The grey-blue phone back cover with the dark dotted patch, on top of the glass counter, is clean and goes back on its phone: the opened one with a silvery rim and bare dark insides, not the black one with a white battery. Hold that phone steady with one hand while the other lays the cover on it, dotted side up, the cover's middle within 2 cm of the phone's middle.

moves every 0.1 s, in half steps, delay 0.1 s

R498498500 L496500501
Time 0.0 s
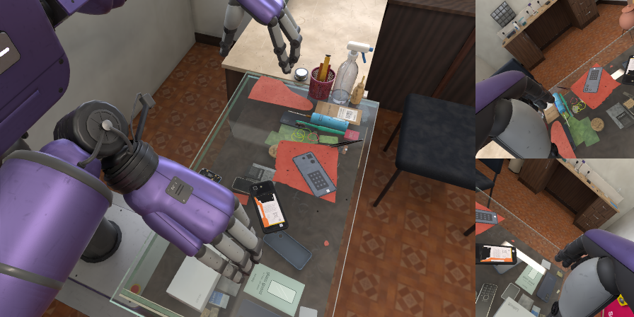C555 R481661314500600500592500462168t526482716i537682718m507683719r478684713l451681680e401595216 L510643441500600501408500539168t526519716i537318718m507317719r478316713l451319680e447635553

Li499500500m500503500
R498498502 L497498504i496500500m500534497r500518502l500504502
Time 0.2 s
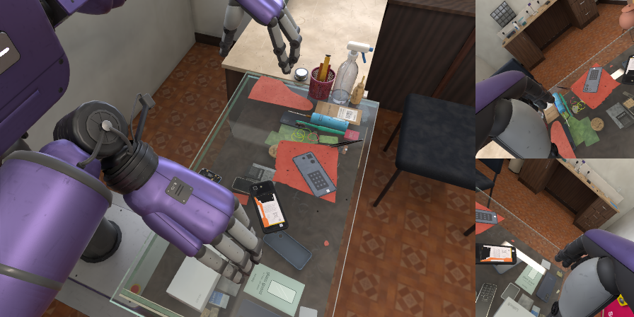C555 R481661314500600500592500462168t526482716i537682718m507683719r478684713l451681680e401595216 L510643441500600501408500539168t526519716i537318718m507317719r478316713l451319680e447635553

Li493500499m501576474r501572489l503539511
Li492500499m503592433r503602448l510593492
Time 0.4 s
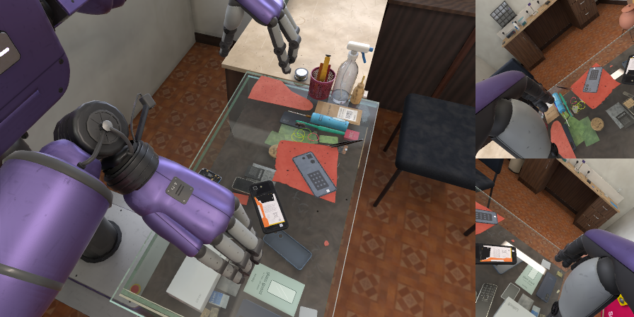C555 R481661314500600500592500462168t526482716i537682718m507683719r478684713l451681680e401595216 L510643442500600501408499539153t526519716i532318718m507361712r478348714l452333686e447635553

Li494500499m503563427r504583408l513603443
Li497500500m503525451r504536427l508562421
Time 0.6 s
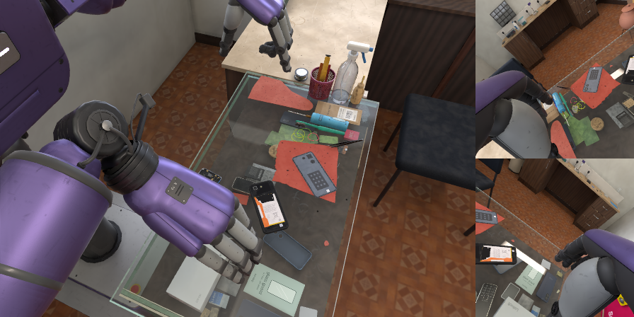C555 R481661314500600500592500462168t526482716i537682718m507683719r478684713l451681680e401595216 L510643442500600501408499538127t526519716i528318717m509412668r480413677l458397683e447635553

Lm501506482r501506467l502515441
Lm500502489l500499479
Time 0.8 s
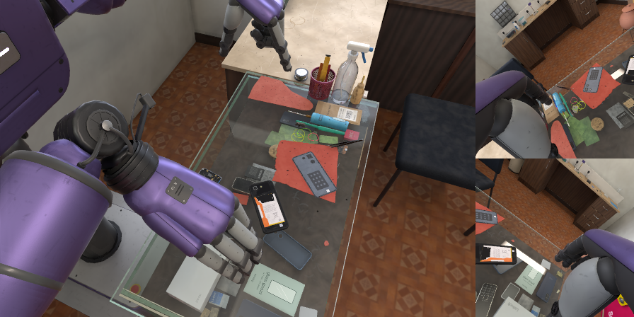C555 R481661314500600500592500462168t526482716i537682718m507683719r478684713l451681680e401595216 L510643442500600501408500538122t526519716i527317717m511424638r482431623l462434613e447635553

Lm500500492r500500496l502501495
Ri499500500m500497500 Ll501500497
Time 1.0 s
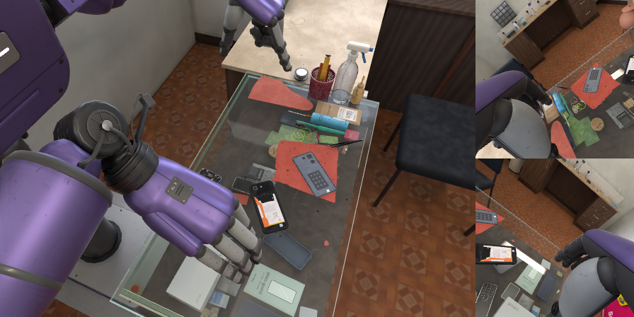C555 R481661314500600500592500462168t526482716i537682718m507683719r478684713l451681680e401595216 L510643441500600501408500538121t526519716i527318717m510424633r482431623l463433609e447635553

Ri496500500m500466497r500482502l500496502 Lr500500496
Ri493500499m501423474r501428488l503461511 Lr500500497
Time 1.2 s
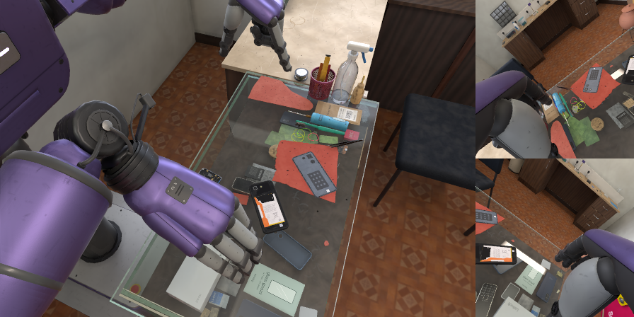C555 R481661314500600500592500462168t526482716i536682718m507680719r478683713l451681680e401595216 L510643442500600501408500539122t526519716i527318717m511424630r483431620l463434607e447635553

Ri492500499m503408433r503398448l510407492 Lr500499497l500499498
Ri494501499m503437427r504417408l513397443
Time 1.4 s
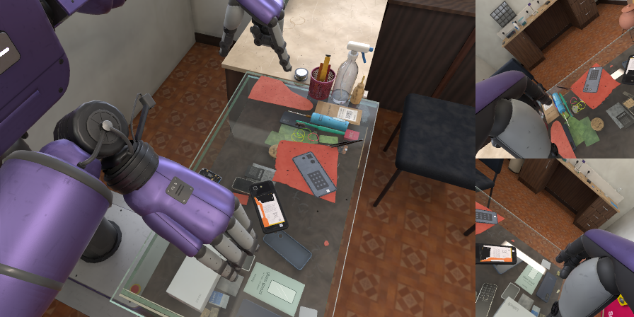C555 R481661314500600500592500462134t526481716i530682718m508600686r479605695l455629690e401595216 L510643441500600501408500539122t526519716i527318718m511424630r483431618l463433606e447635553

Rm503476450r504464428l508438421 Lr500499498l500499499
Ri499500500m501494482l502485441
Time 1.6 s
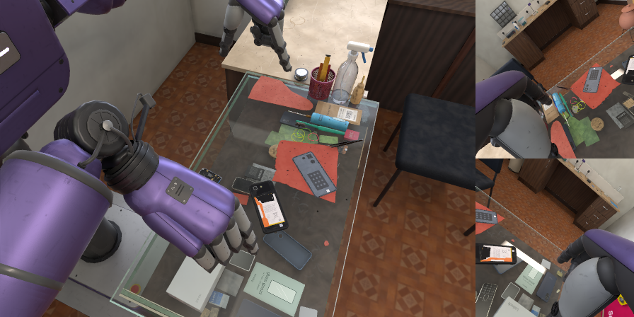C555 R481661314500600500592500462123t526481716i527683717m510578646r482570637l463569647e401595216 L510643442500600501408500539122t526519716i527318718m511424630r483430617l463432605e447635553

Rm501499489l500501479
Rr500500496l501500496
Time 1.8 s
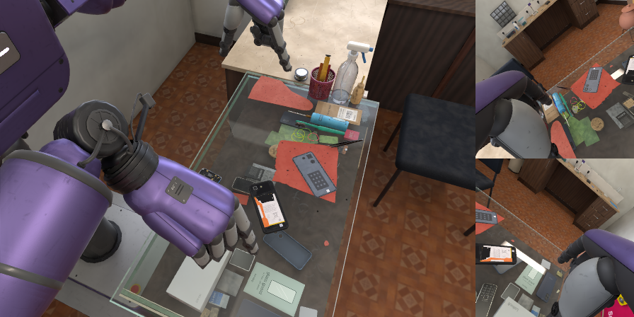C555 R481661314500600500592500462122t526481716i527683717m511576637r483569623l462567610e401595216 L510643442500600501408500539122t526519716i527318718m511424630r483430616l462432605e447635553

Rl501500497
Rt500503501i500490502r500501494l500502495 L498498502t500497501i500503501
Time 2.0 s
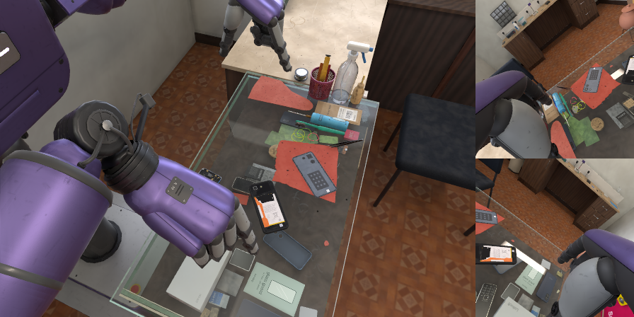C555 R481661314500600500592500462122t526481716i527683717m511576631r483569620l463566608e401595216 L510643441500600501408500539122t526519716i527318718m511424630r483430616l462432605e447635553

R493500505502500498500t500511501i500481502 L505500491500496500500t500489502i500511502e527498478
R488500510507502497500t500511501i500483501r500501497 L516502476500492500500t500489502i500511502e541490469
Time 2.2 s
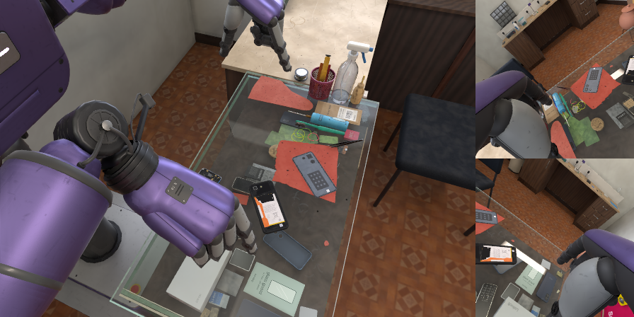C555 R481661315500600500592500462111t526486717i527671719m511576630r483570617l463568605e400595216 L511644441500600501407499537114t526514717i527323719m511424630r483430616l462432605e448634552

R482502516511504495500t500513500i500488500 L526502459500488500500t500488500i500512500e563510442
R477504521513504496500t500512500i500488500 L532504448498486498500t500491500i500511500
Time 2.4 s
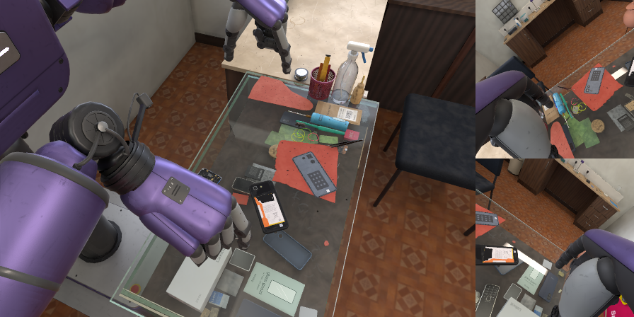C555 R480662316502600503592500461101t526493718i527663719m511576630r483570616l462568604e400596216 L513644438499600502406499534104t527508718i527330720m511424630r483430616l462432605e450632551

R474506525515504494500t500513500i500487500 L537508439498484498500t500491500i500511500e578536404
R474506527515504494500t500513500i500488500 L542510431498482498500t500489500i500512500e573512413
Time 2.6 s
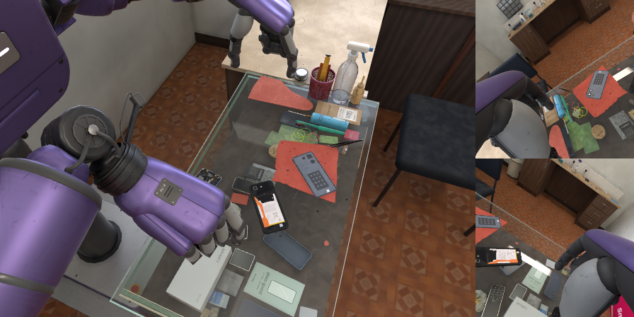C555 R477662320505599510591499458085t526503718i527652719m511576630r483570616l462568604e398600214 L518645430498600501404498527092t527500718i527340720m511424630r483430616l462432605e461636539

R472510524515504494500t500512500i500488500 L541512427499482496500t500490500i500511500e565488424
R472510524517504494500t500512500i500488500 L540514429499482496500t500491500i500511500e558478431
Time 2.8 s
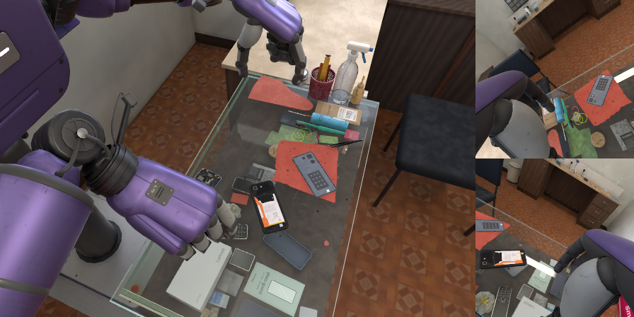C555 R475663322509598515590499457073t526511718i527645719m511576630r483570616l462568604e397603213 L523647422498600502402498519080t527492718i527348720m511424630r483430616l462432605e468634531

R470514528517504494500t500511500i500488500 L540520433499482496500t500491500i500511500e551476437
R472514528515504494500t500511500i500495500 L542522433497482495500t500491500i500511500e545476442
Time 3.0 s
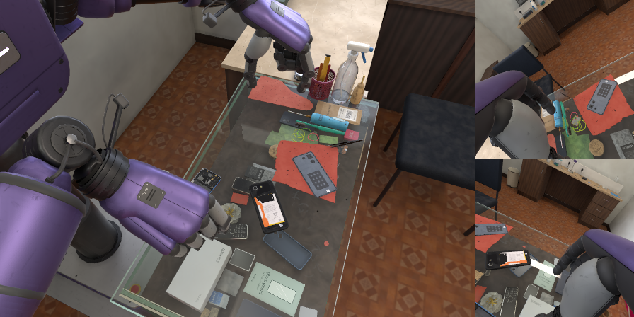C555 R472665326512597521589499455061t526519718i527637719m511576630r483570616l462568604e396607211 L528649415498600502401497512072t527487718i527355720m511424630r483430616l462432605e474630524

R472516528515504494500t500510500i500495500 L540526435497482495500t500491500i500511500e540478445
R472518526517504494500t500510500i500496500 L539530437497482495500t500491500i500512500e537490439
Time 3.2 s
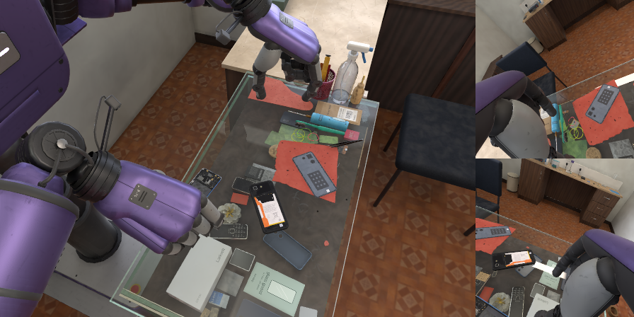C555 R469666329515595526588499453054t526526718i527634719m511576630r483570616l462568604e395611211 L533652407497600502400497505062t527481718i527362720m511424630r483430616l462432605e479627518

R470522526517504494500t500499500m500500499 L537536437497484495500t500491500i500512500e532514432
R472524526515504492500t499500500 L537540439497484495500t500490500i500505500e529528425
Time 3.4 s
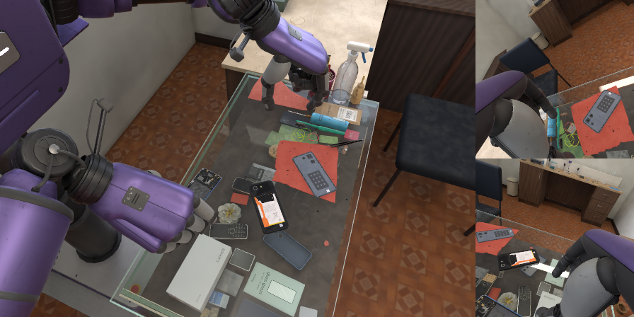C555 R467668331518593531588499452048t526530718i527632719m511576630r483570616l462568604e394613210 L536655402497600502400497499055t527477718i527368720m511424630r483430616l462432605e481626514

R472528526515504492500t500501500 L536544443497484493500t499490500i499504500e525530425
R472532528515504494500t500506500i500496500m500500498r500501498l501500498 L532548444497484493500t499490500
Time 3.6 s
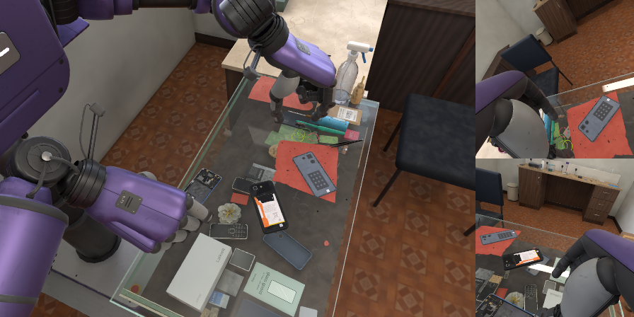C555 R465671335522591536587499450050t526528718i527631719m511576630r483570616l462568604e393619210 L541660396497600502400497493047t527471718i527372720m511424630r483430616l462432605e484628507

R472534528515504492500t500501500i499500500m499500500r500501500l501500500 L530554446497486495500t500499499i500506499m500500499r500500499l501499499
R472538526515504492500t500503500 L529558450499486496500t501498500i500501500m500499500r500499500l501500500
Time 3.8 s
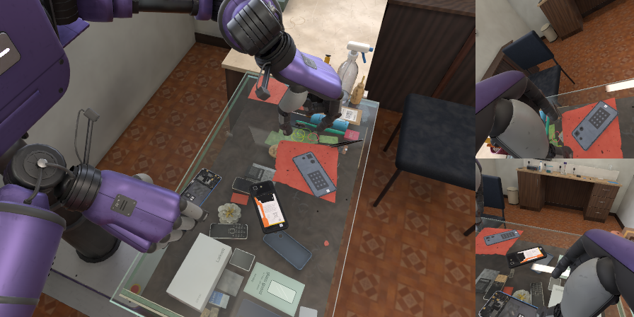C555 R462674338525588540586499449045t526531718i527629719m511576628r483571615l463569603e392625210 L544665389497600501401497487040t526465718i526373720m511424630r483430616l462432604e486630499

R474544525515502494500r500500501e467560491 L527562453499486496500t501498500
R477544523513502494500t500502500i500501500m500500501e467554491 L525562455499488494500t500496500m500500501
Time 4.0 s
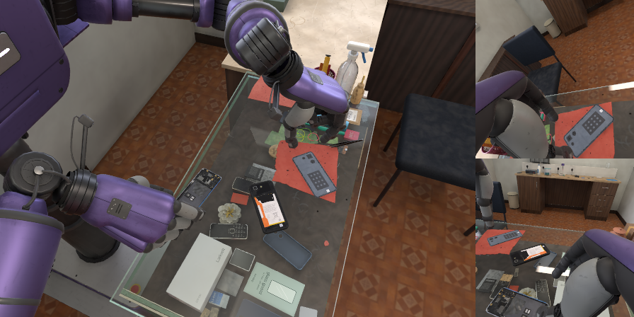C555 R459678341529585545585499447046t526532718i526630719m510576629r483571616l463568604e390632210 L548672384497600502402497481040t527465718i527374720m511424629r483430616l463432604e488633492

R479540519511502495500e469548494 L519560464497490493500
R482536516509502495500e471542494 L514552472497494495500
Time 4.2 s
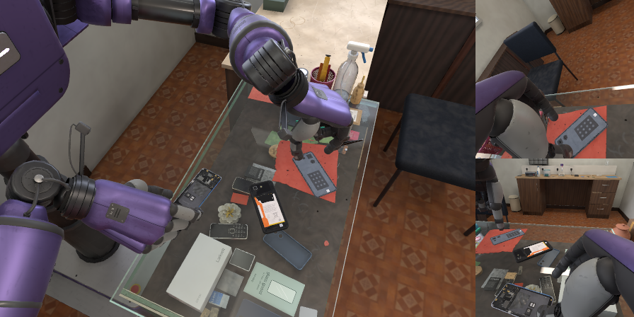C555 R457684344532581549584499446045t526533718i527631719m511576630r483571616l463568604e386640210 L551681378497600502403498476038t527462718i527373720m511424630r483429616l463432604e488638484

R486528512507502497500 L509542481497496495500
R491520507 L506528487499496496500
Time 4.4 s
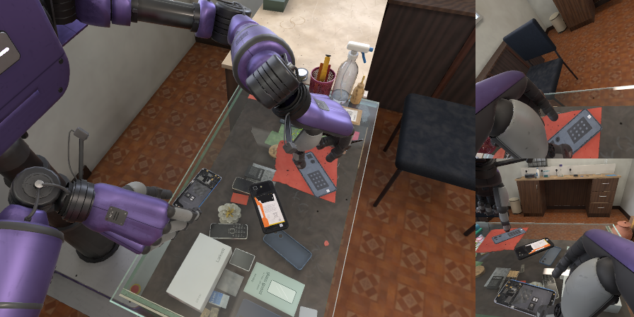C555 R456687345533580550584499446045t526533718i527631719m511576630r483571616l463568604e385643210 L553685377497600501403498475037t526462718i527373720m511424630r483429616l463432604e488639483

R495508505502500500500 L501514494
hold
